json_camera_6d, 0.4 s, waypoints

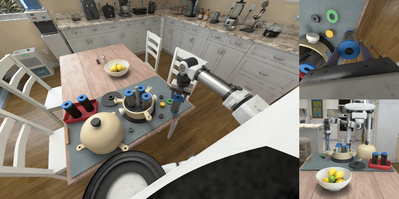R 175 -6 619, 0 65 76, 90 33 -29, 59. Base. Head -27 49. Camera 652, 0 -66 -75
{"arm": {"position": [0.175, -0.006, 0.619], "rotation": [0.444, -0.680, 0.583, 0.896, 0.335, -0.293], "gripper": 0.059}, "base": [0.000, 0.000, 0.000], "head": [-0.471, 0.855]}

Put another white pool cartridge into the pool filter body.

{"arm": {"position": [0.143, -0.062, 0.552], "rotation": [0.445, -0.681, 0.582, 0.896, 0.334, -0.293], "gripper": 0.049}, "base": [0.000, 0.000, 0.000], "head": [-0.469, 0.855]}
